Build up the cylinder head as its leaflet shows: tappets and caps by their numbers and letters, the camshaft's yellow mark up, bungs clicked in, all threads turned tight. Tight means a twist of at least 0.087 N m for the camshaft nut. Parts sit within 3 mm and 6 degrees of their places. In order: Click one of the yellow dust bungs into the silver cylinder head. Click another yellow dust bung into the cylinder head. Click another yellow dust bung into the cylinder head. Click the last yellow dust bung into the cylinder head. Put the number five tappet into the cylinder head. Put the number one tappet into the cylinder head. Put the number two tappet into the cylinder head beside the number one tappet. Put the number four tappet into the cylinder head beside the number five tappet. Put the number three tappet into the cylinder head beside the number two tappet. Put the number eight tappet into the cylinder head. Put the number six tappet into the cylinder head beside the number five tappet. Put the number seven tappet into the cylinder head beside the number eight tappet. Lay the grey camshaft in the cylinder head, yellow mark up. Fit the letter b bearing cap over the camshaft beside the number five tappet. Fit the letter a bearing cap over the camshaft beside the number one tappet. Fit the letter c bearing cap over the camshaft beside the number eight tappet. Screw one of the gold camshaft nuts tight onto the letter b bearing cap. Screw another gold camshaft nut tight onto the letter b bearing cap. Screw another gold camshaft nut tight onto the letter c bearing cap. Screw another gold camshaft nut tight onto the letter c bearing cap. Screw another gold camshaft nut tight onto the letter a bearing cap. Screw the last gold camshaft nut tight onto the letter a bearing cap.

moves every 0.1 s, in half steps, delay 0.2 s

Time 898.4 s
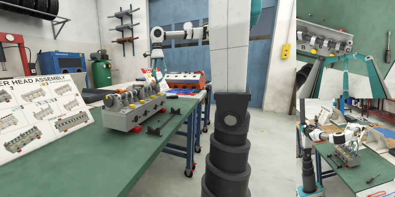C514 R515529490500600500576500565000t500497697i507501697m495503698e603453503

R504502498499636497500t500500501i496501499m503498499
R504502498501636498500t500507498i487496496m512493495e506496499
R502502497501636498500t500514494i478491491m520488490
R502502497501638498500
R502502497500638500500
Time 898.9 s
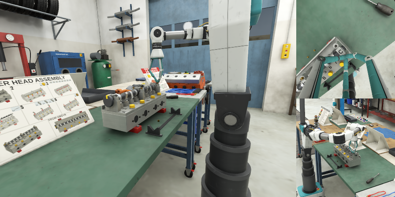C514 R516529490500600500595500469000t500496698i507501697m495504698e603453503

R502502497500638500500e506500499
R502502497500636500500
R502502497498636499500
R502502497498636499500e506498499
R502502497500638500500
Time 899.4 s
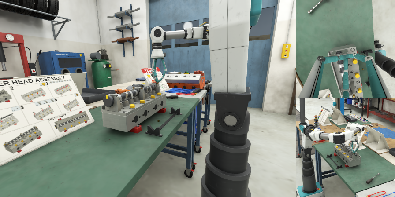C514 R516529490500600500524500403000t500496697i507501697m495504698e604452503

R502502497500638500500
R502502497500636500500
R502502497500630500500e506498499
R502502497500592500500
hold
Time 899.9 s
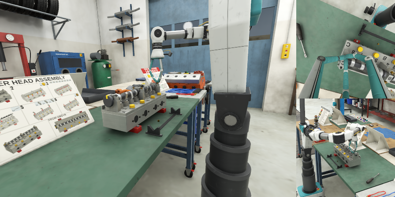C514 R516529490499600500430499428000t500496697i507501697m495504698e604452503

hold
hold
hold
R499498497500500500500
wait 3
R502500497
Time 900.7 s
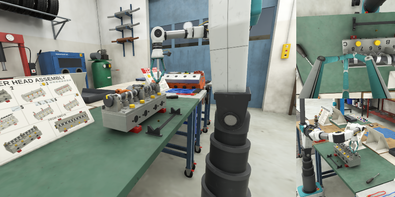C514 R516529490499600500412499453000t500496697i507501697m495504698e604451502

Rt500510496i484493493m515490493
R502496497t500499499i495500498m503497498
R502490497t500489502i505506502m493503502
R501482496t500487502i508508502m490505502
R501478496t500491502i507506502
R499482497
Rm499500500
hold
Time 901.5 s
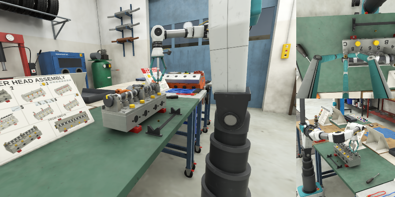C514 R516527490499600500412499453018t500484699i513508699m487508700e604451502

hold
R501502496499500497500t500502500i498498500m503499500
R499506497499492497500t500504500i496497500m505498500
R499506497499452497500t500504500i496497500m505498500
R501504498501404498500t500501500i498499500m502499500
R502500497502368501500t500506498i492496497m508495497e507506500
